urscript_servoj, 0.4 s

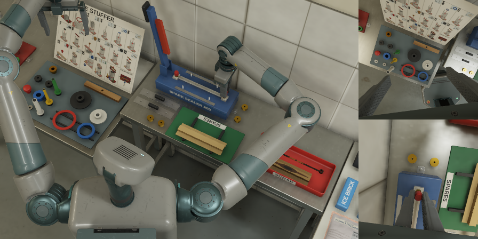R joints 100 53 -89 101 -83 97 -12, 602 -340 921, 0 0 -100, -87 50 0, 17. L joints 135 20 -125 56 -47 102 -153, 681 230 1192, 0 0 -100, 0 -100 0, 128. Torso joints 571. Base. Camera -488 -181 2447, 53 1 -85, 0 -100 -2
servoj([1.7386, 0.9316, -1.5520, 1.7543, -1.4499, 1.6986, -0.2161]) # right
rq_move(221) # right
servoj([2.3552, 0.3420, -2.1822, 0.9704, -0.8214, 1.7718, -2.6671]) # left
rq_move(0) # left
set_torso([0.571])
set_base([0.000, 0.000, 0.0000])

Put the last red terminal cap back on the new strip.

servoj([1.7274, 0.9338, -1.5547, 1.7585, -1.4584, 1.6881, -0.2155]) # right
rq_move(239) # right
